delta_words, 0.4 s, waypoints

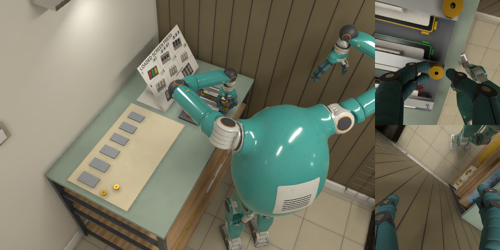R 666 1109 1167, 0 100 0, -97 0 -23, 126, tips 0 -75 146, 12 74 147, -12 74 147. L 212 1400 1228, 0 100 1, 95 0 -31, 27, tips 0 23 145, 12 -22 147, -12 -21 146. Base. Camera 2262, 0 79 62, 100 0 0

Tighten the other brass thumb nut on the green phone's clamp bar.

R right 0 L away 2 ccw 53 close 1t500500500i500500500m500500500
